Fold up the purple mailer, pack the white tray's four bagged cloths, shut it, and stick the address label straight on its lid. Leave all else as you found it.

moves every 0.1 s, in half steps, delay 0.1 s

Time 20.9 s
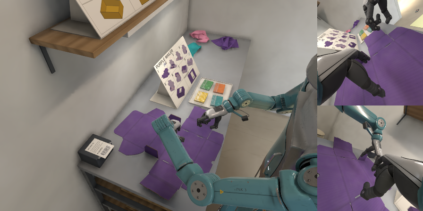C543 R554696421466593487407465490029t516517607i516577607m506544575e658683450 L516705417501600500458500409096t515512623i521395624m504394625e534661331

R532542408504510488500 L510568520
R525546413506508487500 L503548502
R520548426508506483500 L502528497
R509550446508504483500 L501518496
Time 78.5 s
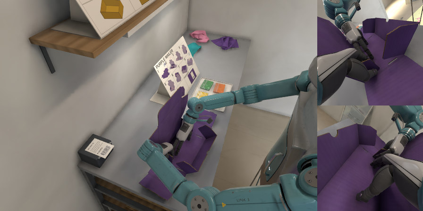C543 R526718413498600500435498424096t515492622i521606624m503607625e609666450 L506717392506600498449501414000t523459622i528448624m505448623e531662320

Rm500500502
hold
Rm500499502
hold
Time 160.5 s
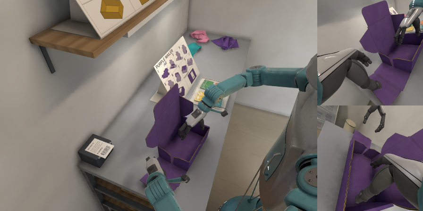C543 R537704419500600500410500456096t515488623i521606624m504607625e620655469 L497690358524591533559514420066t515494625i521413625m504413625e534634262

R499576502501504498500 L473542443512458466500
R502562501 L474550446514460466500
R502540501 L479568458515468471500
R500524500 L488584473513478477500
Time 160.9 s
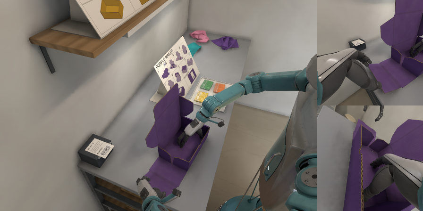C543 R537717419501600501409501458096t515488623i521606624m504606625e621661465 L492701348534579550581503441066t515494625i521413625m504413625e537637258

R500520500 L494576488510488487500
R502524501m500501501 L500556497507496495500
R505524504 L500530503502500497500
Rm500503502
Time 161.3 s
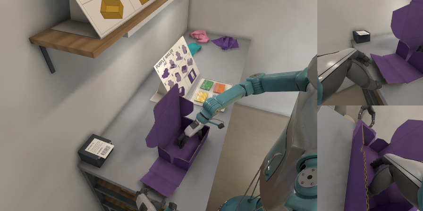C543 R537718419497600500409498458096t515487623i521606624m504604624e622661465 L492713347537574556584500445066t515494625i521413625m504413625e539646261

Rm500504502
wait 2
Rt500501500m500505501
Rm500506501
L496502502
Rm500506501
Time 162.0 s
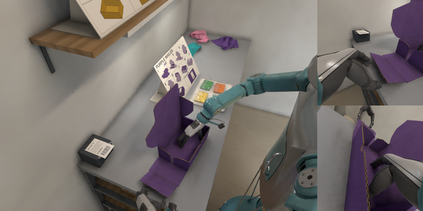C543 R537718419497600500409497458096t516488622i521606624m505604625e622662465 L492712347537574556584500445066t515494625i521413625m504413625e539646261

Rt500501500m499507501
Rt500502500
Rt500503500
Rt500505501m499508500
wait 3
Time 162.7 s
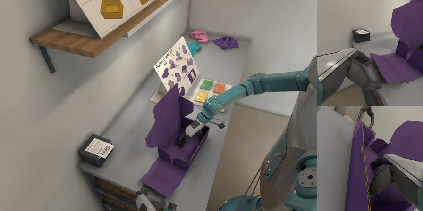C543 R537717419497600500409497458096t516489622i521606624m504606626e622662465 L491712347537574556584500445066t515494625i521413625m504413625e539646261

Rm499508499
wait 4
Rm499505500
Rm499504500
hold
hold
Rm499503500
hold
Rm499503501
Rm499502501
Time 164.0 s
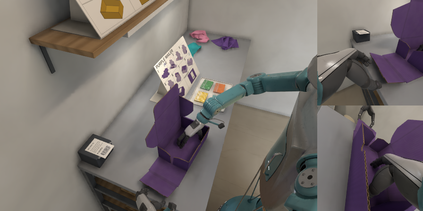C543 R537718419497600500409498458096t515489622i521606624m504608625e622661465 L491712347537574556584500445066t515494625i521413625m504413625e539646261

hold
hold
Rm499502501
Rm499501501
hold
Rt499504501
Rm499500501
hold
hold
Rm500500502 L497502500
hold
Rt500504501
Rt500504501m500500501
hold
Rm500499501
hold
hold
hold
hold
Rm499499501
hold
hold
hold
Rm500498502
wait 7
Rm500498501
hold
Rm500497501
hold
hold
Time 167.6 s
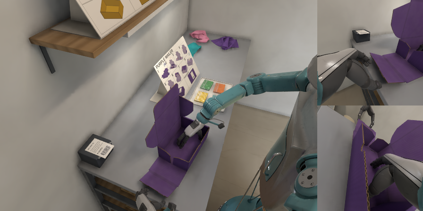C543 R537718419497600500409497458096t515489623i521606624m504607625e622661465 L491712347537574556584500445066t515494625i521413625m504413625e539646261

hold
hold
hold
hold
hold
Rt500504501m499496502
hold
hold
hold
hold
hold
Rm500496503
hold
hold
hold
hold
Rm500497501
hold
hold
hold
hold
hold
hold
hold
Rt501504501m500497501
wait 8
Le508514499
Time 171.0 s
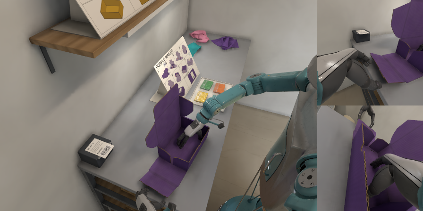C543 R537718419497600500409498458096t516490623i521606624m504607625e622661465 L491712347537574556584500445066t515494625i521413625m504413625e539646261

Rm500497502 Le516524500
Le517528501
Le517528501
Rt500503501 Le519530502
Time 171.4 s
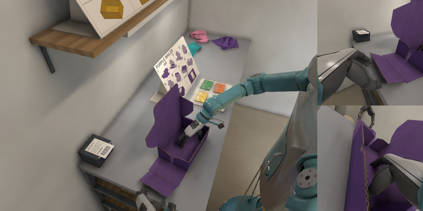C543 R537717419497600500409498458096t516490623i521606624m504607625e622661465 L491712347537574556584500445066t515494625i521413625m504413625e541650261

Le519532505
Le516528505
Rt500503500m499497502
hold
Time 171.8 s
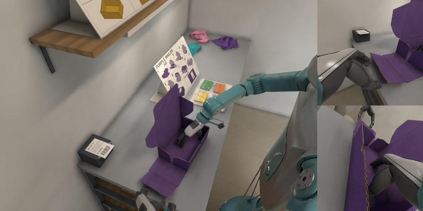C543 R537717419497600500409497458096t516490623i521606624m504606625e622661465 L491713347537574556584500445066t515494625i521413625m504413625e545656262

hold
Rt500504501
hold
Rm500496502
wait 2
R506528502 L505514517
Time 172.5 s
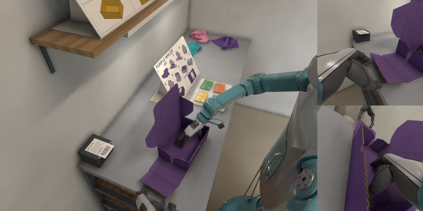C543 R537717419497600500409497458096t515490623i521606624m504606625e622661465 L491712347537574556584500445066t515494625i521413625m504413625e545656262

R506532502 L514524534
R506534502 L526520548496500502500
L532510556491500505500
L534502560485500509500
